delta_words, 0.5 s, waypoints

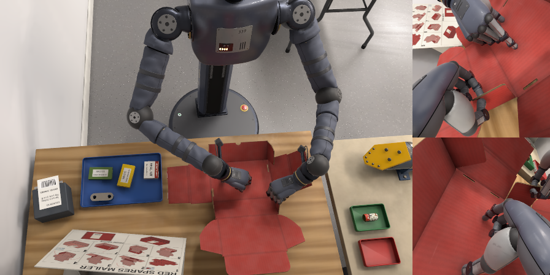R 173 1368 429, 1 100 -1, 100 -2 -8, 61, tips 15 -7 123, 14 94 125, 6 43 73, -10 40 65, -21 39 59. L 313 1310 346, 3 94 -35, 99 1 11, 0, tips 17 -37 107, 20 -50 109, 6 -44 65, -10 -41 57, -22 -40 53. Base. Camera 1383, 3 91 41, 100 -4 0

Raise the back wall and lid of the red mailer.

R left 4 down 20 away 2 tipaway 1 tipleft 1 close 15t500506501i501500500m500500500r501500499l500500500 L left 3 down 16 away 58 tipaway 1t503483490i504516486m500499498r499498498l500499498 B500500500
